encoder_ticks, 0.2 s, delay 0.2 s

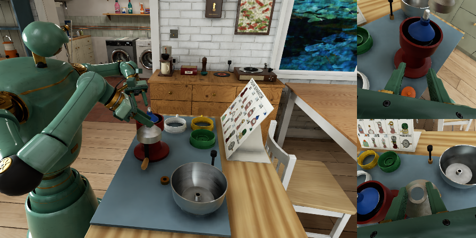R joints 90 45 -55 124 -152 102 16, 559 -143 253, 69 29 -66, 39 -92 0, 35. L joints 89 67 -68 135 -111 56 -4, 462 123 198, 40 -69 -60, -86 -51 0, 41. Torso joints 238. Base. Camera 720 -783 593, -8 89 -45, 100 9 1
3069,2565,1420,3458,315,3207,2228,35,3058,2805,1272,3587,783,2688,2003,41,238,0,0,2048

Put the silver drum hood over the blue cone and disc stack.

3252,2425,1342,3395,346,3274,2289,26,3059,2806,1273,3587,785,2688,2002,41,238,0,0,2048
